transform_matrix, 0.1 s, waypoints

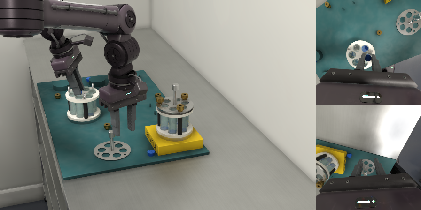R 450 -334 132, -1 0 -100, -94 -34 1, 35. L 390 -33 122, 28 -3 -96, -51 -85 -12, 19. Base. Camera 173 -1420 748, 29 85 -44, 95 -32 0
right matrix: 0.342 -0.940 -0.007 0.450 -0.940 -0.342 0.001 -0.334 -0.003 0.006 -1.000 0.132; gripper: 0.035
left matrix: 0.817 -0.505 0.279 0.390 -0.518 -0.855 -0.031 -0.033 0.254 -0.119 -0.960 0.122; gripper: 0.019
base: 0.000 0.000 0.000

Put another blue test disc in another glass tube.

right matrix: 0.336 -0.942 -0.005 0.450 -0.942 -0.336 -0.004 -0.334 0.002 0.006 -1.000 0.132
left matrix: 0.816 -0.505 0.279 0.390 -0.519 -0.855 -0.031 -0.033 0.254 -0.120 -0.960 0.117; gripper: 0.011
